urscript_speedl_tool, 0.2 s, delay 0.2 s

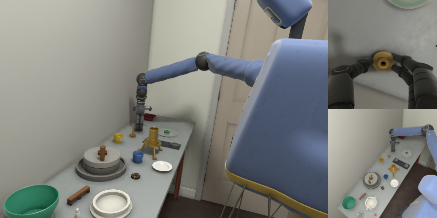R -125 555 1551, 0 100 0, 13 0 -99, 49, tips 0 -35 176, 15 37 178, -15 35 178. Base. Camera 579, 3 25 97, 99 -11 0

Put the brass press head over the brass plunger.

speedl(in_tool([-0.014, 0.046, -0.182, -0.01, 0.00, -0.24]), a=5)
rq_move(198)
set_thumb([0.000, 0.000, 0.000])
set_index([0.000, 0.000, 0.000])
set_middle([0.000, 0.000, 0.000])
set_base([0.000, 0.000, 0.00])
